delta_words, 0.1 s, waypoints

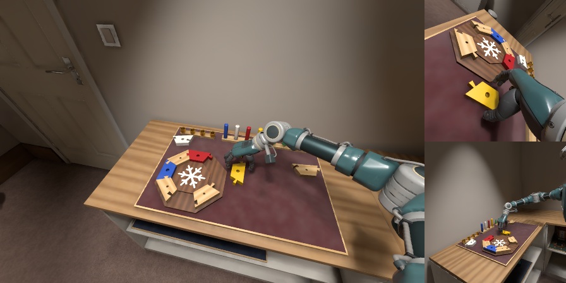R 111 551 420, 1 100 0, -97 1 24, 74, tips 15 2 125, 24 91 126, 7 91 125, -10 40 66, -21 39 59. Base. Camera 607, 0 70 72, 100 0 0

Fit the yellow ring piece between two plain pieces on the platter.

R left 1 down 12 away 1 tipaway 0 close 8t500504500i500496500m500495500r500500500l500501499 B500500500
